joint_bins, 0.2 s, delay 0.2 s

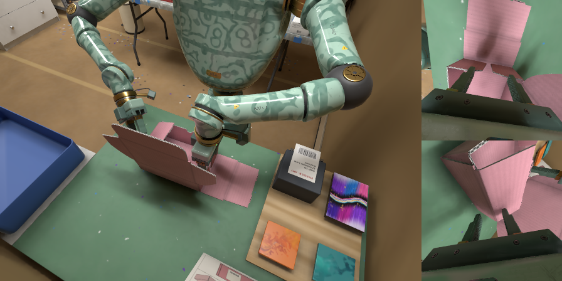R joints 59 50 -82 112 44 -35 100, 497 -95 902, 53 60 -60, -2 72 70, 45. L joints 85 31 -95 96 107 -96 7, 476 129 903, 1 0 -100, 100 2 1, 73. Torso joints 346. Base. Camera 779 269 1474, -53 -23 -81, -42 91 1

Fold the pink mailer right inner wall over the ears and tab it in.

139 111 122 131 139 70 141 104 128 128 128 128 127 128 129 150 128 128 128 128
